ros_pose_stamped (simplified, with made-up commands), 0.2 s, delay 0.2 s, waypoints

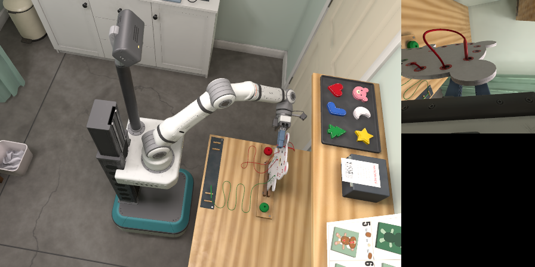R 606 35 336, -5 -96 -27, -5 -26 96, 18. Base. Camera 239 -630 1615, 1 47 -89, 99 11 7
pose: {position: {x: 0.6059, y: 0.0349, z: 0.3360}, orientation: {x: 0.795, y: -0.035, z: -0.006, w: 0.606}}
gripper: {position: 0.0182}
base: {forward: 0.0000, left: 0.0000, turn_left: 0.000}

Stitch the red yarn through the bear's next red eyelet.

pose: {position: {x: 0.6061, y: 0.0352, z: 0.3356}, orientation: {x: 0.795, y: -0.035, z: -0.004, w: 0.606}}
gripper: {position: 0.0137}
base: {forward: 0.0000, left: -0.0001, turn_left: 0.001}
